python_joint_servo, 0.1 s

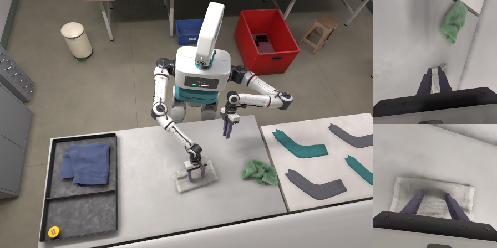R joints 87 2 -103 55 82 -58 35, 647 28 27, 36 15 -92, 38 -92 0, 70. L joints 102 52 -85 141 -107 95 25, 409 185 191, 53 4 -85, 75 46 49, 19. Torso joints 321. Base. Camera 987 -107 1429, -45 3 -89, -7 100 7
right.servo_j([1.525, 0.033, -1.800, 0.959, 1.431, -1.016, 0.616])
right.gripper.move(0.070)
left.servo_j([1.775, 0.908, -1.490, 2.459, -1.862, 1.653, 0.438])
left.gripper.move(0.019)
torso.move(0.321)
base.move(0.000, 0.000, 0.000)

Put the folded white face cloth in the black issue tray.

right.servo_j([1.521, 0.032, -1.801, 0.958, 1.428, -1.013, 0.617])
